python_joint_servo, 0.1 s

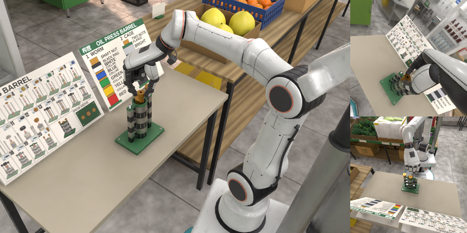R joints 30 -10 109 11 69 -76, 514 -138 266, -1 -1 -100, 96 28 -2, 10, tips 23 44 176, 23 87 178, 10 64 89, -14 60 80, -31 59 73. Torso joints 406. Base. Camera 73 635 959, 27 -69 -67, -91 -41 6
arm.servo_j([0.524, -0.181, 1.898, 0.190, 1.196, -1.323])
arm.gripper.move(0.010)
arm.move_thumb(0.023, 0.044, 0.176)
arm.move_index(0.023, 0.087, 0.178)
arm.move_middle(0.010, 0.064, 0.089)
arm.move_ring(-0.014, 0.060, 0.080)
arm.move_little(-0.031, 0.059, 0.073)
torso.move(0.406)
base.move(0.000, 0.000, 0.000)

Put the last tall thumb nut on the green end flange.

arm.servo_j([0.472, -0.131, 1.863, 0.220, 1.165, -1.309])
arm.gripper.move(0.000)
arm.move_thumb(0.025, 0.070, 0.167)
arm.move_index(0.026, 0.061, 0.169)
arm.move_ring(-0.015, 0.060, 0.080)
arm.move_little(-0.030, 0.059, 0.073)
